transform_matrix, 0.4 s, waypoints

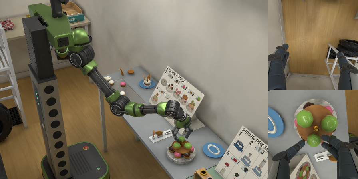R 475 -724 104, 0 0 -100, -97 26 0, 44, tips 0 -31 146, 12 30 147, -12 30 147. L 181 759 57, 0 0 -100, -100 0 0, 126, tips 0 75 145, 12 -74 147, -12 -74 147. Base. Camera -483 -1918 1444, 39 73 -55, 88 -48 -1
right matrix: -0.258 -0.966 0.001 0.475 -0.966 0.258 0.004 -0.724 -0.004 0.000 -1.000 0.104; gripper: 0.044; thumb: 0.000 -0.031 0.146; index: 0.012 0.030 0.147; middle: -0.012 0.030 0.147
left matrix: 0.000 -1.000 -0.002 0.181 -1.000 0.000 -0.001 0.759 0.001 0.002 -1.000 0.057; gripper: 0.126; thumb: 0.000 0.075 0.145; index: 0.012 -0.074 0.147; middle: -0.012 -0.074 0.147
base: 0.000 0.000 0.000

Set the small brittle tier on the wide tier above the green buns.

right matrix: -0.067 -0.998 0.004 0.500 -0.998 0.067 0.003 -0.571 -0.004 -0.004 -1.000 0.128
left matrix: 0.000 -1.000 -0.001 0.181 -1.000 0.000 -0.001 0.759 0.001 0.001 -1.000 0.057
